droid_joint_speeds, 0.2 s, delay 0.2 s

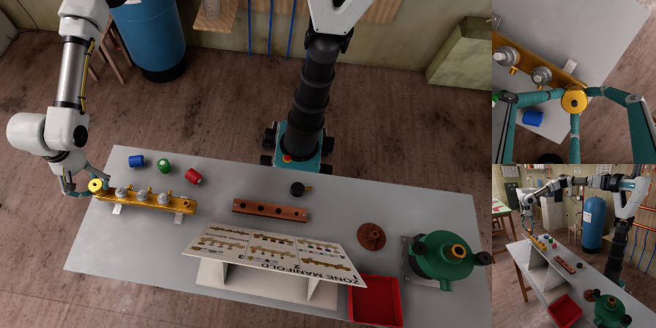R joints 93 63 -116 69 100 -68 92, 561 -615 111, 0 0 -100, 3 -100 0, 35, tips 0 -24 199, 22 13 199, -19 12 198. Torso joints 470. Base. Camera 825 -108 947, -44 -9 -89, -18 98 -2

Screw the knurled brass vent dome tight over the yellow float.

[-0.04, 0.03, 0.07, 0.02, -0.04, -0.02, -0.52, 0.89, 0.000, 0.000, 0.000, 0.000, 0.000, 0.000, 0.000, 0.000, 0.000, 0.000, 0.000, 0.000, 0.00]
